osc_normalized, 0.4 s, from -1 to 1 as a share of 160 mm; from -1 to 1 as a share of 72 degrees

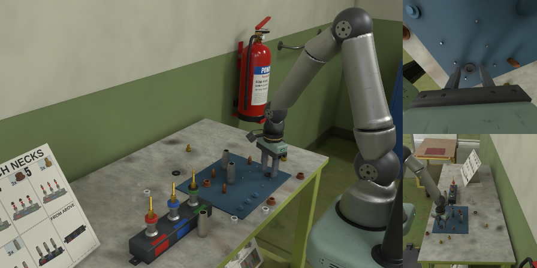R 383 -49 846, 0 0 -100, 92 -39 0, 44. Base. Camera -137 1035 1525, 55 -72 -42, -79 -61 2

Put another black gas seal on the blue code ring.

[0.003, 0.002, -0.038, 0.000, 0.000, 0.000, 0.20, 0.000, 0.000, 0.000]
